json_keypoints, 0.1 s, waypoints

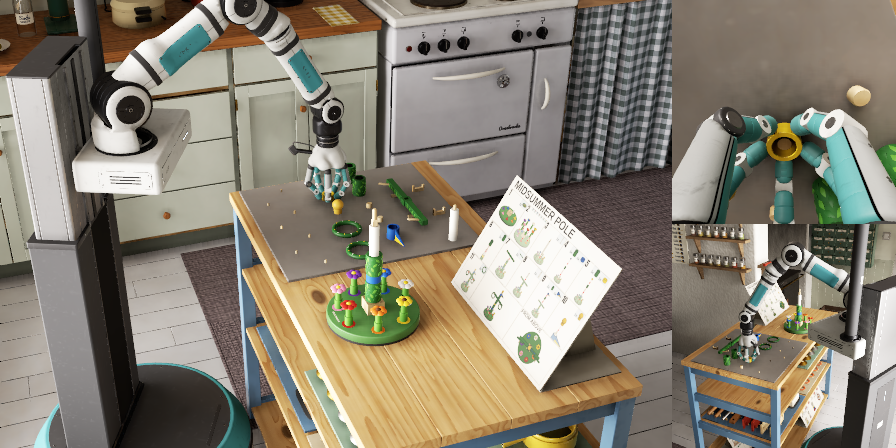R 501 321 827, 0 0 -100, 91 41 0, 33, tips 0 -24 147, 23 -7 147, 14 20 147, -14 20 147, -23 -8 147. Base. Camera 740 -1981 2073, -8 86 -50, 100 9 -1
{"arm": {"points": [501.1, 320.8, 947.0, 476.6, 310.1, 827.1, 524.6, 331.7, 826.9], "thumb": [0.0, -24.1, 146.5], "index": [22.7, -7.4, 147.2], "middle": [14.4, 19.8, 146.6], "ring": [-14.4, 19.8, 146.7], "little": [-22.7, -7.5, 146.7]}, "base": [0.0, 0.0, 0.000]}

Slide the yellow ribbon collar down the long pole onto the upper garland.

{"arm": {"points": [500.4, 320.5, 946.3, 485.2, 313.7, 826.3, 516.0, 327.7, 826.3], "thumb": [0.0, -12.4, 140.6], "index": [5.0, -2.1, 137.2], "middle": [4.1, 5.4, 137.6], "ring": [-4.1, 5.4, 137.7], "little": [-6.1, -2.2, 137.6]}, "base": [0.0, 0.5, 0.000]}
